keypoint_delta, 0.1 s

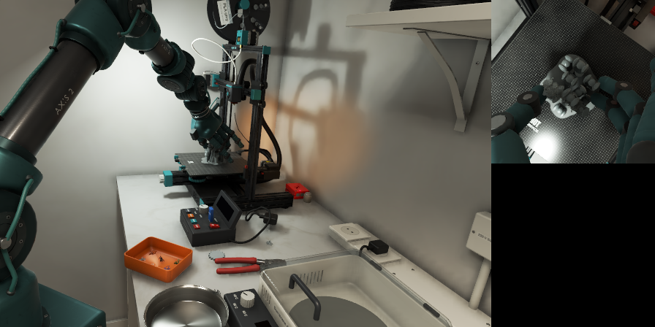R -78 315 1146, 28 82 49, 87 0 -50, 53, tips 0 -39 144, 35 85 142, 12 36 146, -12 28 147, -35 82 143. Camera 493, 3 30 95, 100 -9 0

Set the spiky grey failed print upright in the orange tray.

R492486475506500494483500513t500511499i500495502m500491499r500492498l500497501
